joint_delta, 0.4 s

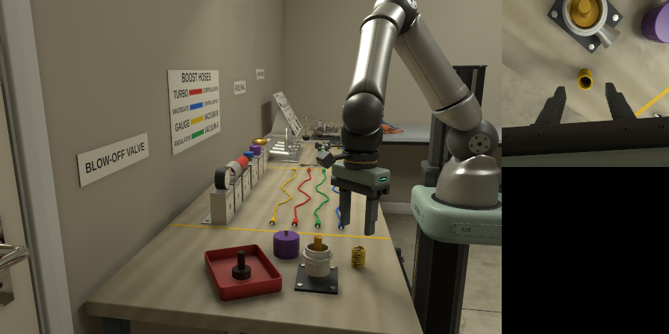R joints 89 31 56 119 -35 48 -147, 356 -295 98, 0 0 -100, -71 -71 0, 54. Torso joints 522. Base. Camera 1145 -349 400, -95 -20 -23, -20 98 -1

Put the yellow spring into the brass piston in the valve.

R489508483522483473518500 B500500500
